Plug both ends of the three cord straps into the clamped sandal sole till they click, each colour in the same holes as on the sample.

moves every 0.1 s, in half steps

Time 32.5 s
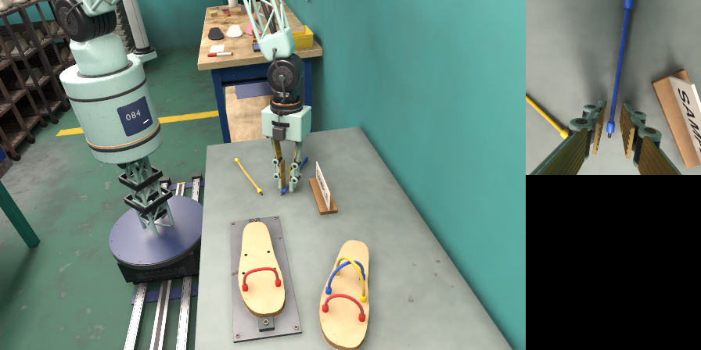C536 R505664465496600492589500455024e469471495

R498502501500500500476
hold
hold
hold
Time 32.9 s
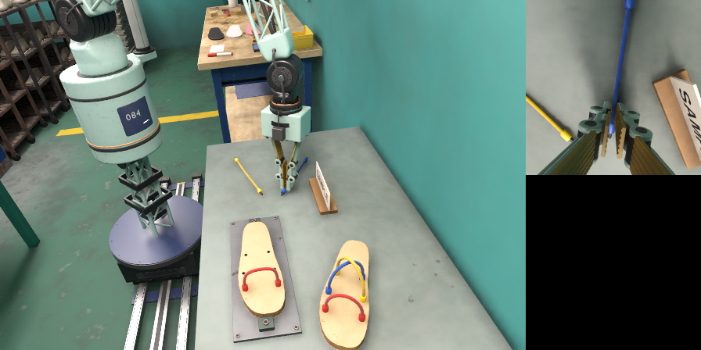C536 R505664465496600492589500455006e470471495

hold
hold
R500498500
R499488498
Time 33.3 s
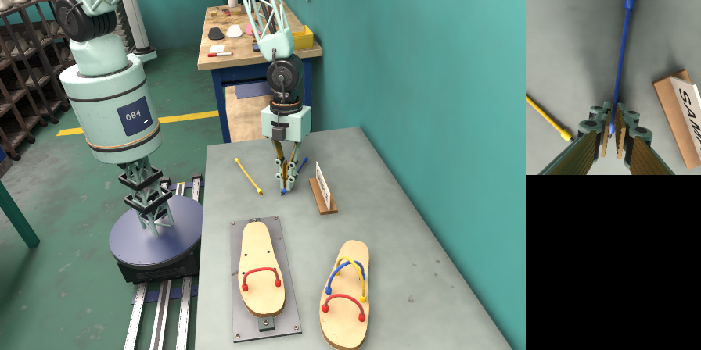C536 R505664465496600492589500455006e470471495

R500476496502500499500
R499454492507506497500
R496436486513514494500
R491424480518520492500
